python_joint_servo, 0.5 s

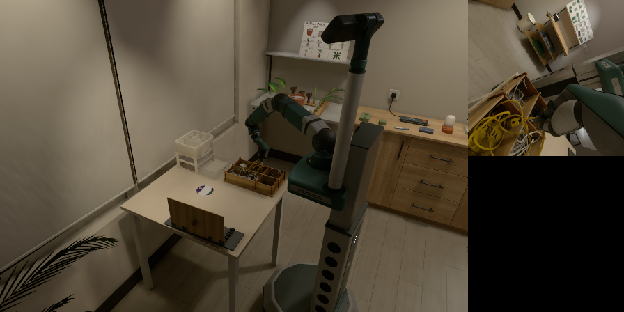R joints 26 72 62 88 148, 498 -208 148, 0 36 -93, -100 2 1, 0, tips 14 41 124, 24 46 124, 5 50 126. Torso joints 757. Base. Camera -329 1239 1151, 50 -70 -51, -82 -58 0
arm.servo_j([0.453, 1.261, 1.083, 1.534, 2.584])
arm.gripper.move(0.000)
arm.move_thumb(0.014, 0.041, 0.124)
arm.move_index(0.024, 0.046, 0.124)
arm.move_middle(0.005, 0.050, 0.126)
torso.move(0.757)
base.move(0.000, 0.000, 0.000)

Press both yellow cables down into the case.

arm.servo_j([0.432, 1.305, 0.968, 1.536, 2.740])
arm.move_thumb(0.017, 0.058, 0.117)
arm.move_index(0.021, 0.040, 0.122)
arm.move_middle(0.005, 0.041, 0.120)
